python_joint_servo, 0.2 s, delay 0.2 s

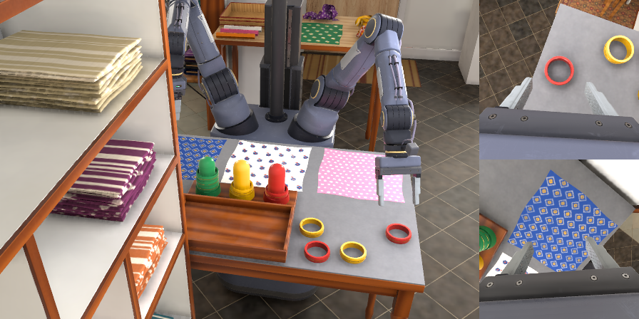R joints -28 -7 -21 110 -30 76 64, 348 -295 182, 9 -11 -99, -77 -64 0, 84. L joints 17 24 -2 88 -25 33 9, 574 420 90, 48 13 -87, 26 -97 0, 84. Torso joints 399. Base. Camera 1716 233 940, -82 -18 -55, -20 98 -2
right.servo_j([-0.488, -0.116, -0.366, 1.921, -0.528, 1.324, 1.108])
right.gripper.move(0.084)
left.servo_j([0.295, 0.420, -0.028, 1.537, -0.444, 0.580, 0.151])
left.gripper.move(0.084)
torso.move(0.399)
base.move(0.000, 0.000, 0.000)

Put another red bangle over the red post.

right.servo_j([-0.488, -0.115, -0.366, 1.920, -0.527, 1.324, 1.108])
left.servo_j([0.300, 0.455, -0.032, 1.520, -0.446, 0.559, 0.153])
